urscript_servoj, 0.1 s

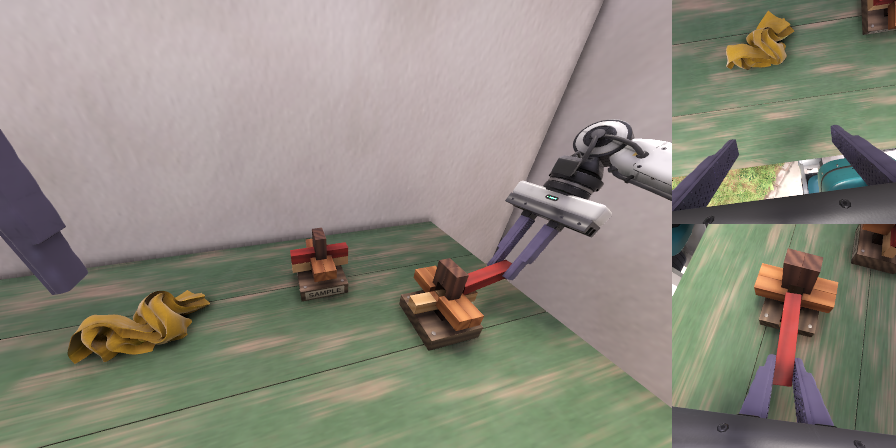R joints 112 78 -98 80 -61 104 -87, 412 -436 101, -4 44 -90, 99 10 0, 23. L joints 156 43 -116 99 -41 105 -127, 340 220 283, 0 0 -100, 0 -100 0, 128. Torso joints 207. Base. Camera 158 -23 402, 84 -22 -49, -25 -97 0
servoj([1.9516, 1.3539, -1.7094, 1.3947, -1.0647, 1.8135, -1.5205]) # right
rq_move(209) # right
servoj([2.7228, 0.7450, -2.0199, 1.7352, -0.7195, 1.8388, -2.2245]) # left
rq_move(0) # left
set_torso([0.207])
set_base([0.000, 0.000, 0.0000])

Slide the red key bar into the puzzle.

servoj([1.9467, 1.3515, -1.7082, 1.4031, -1.0610, 1.8051, -1.5110]) # right
rq_move(255) # right
set_base([0.000, 0.000, 0.0001])
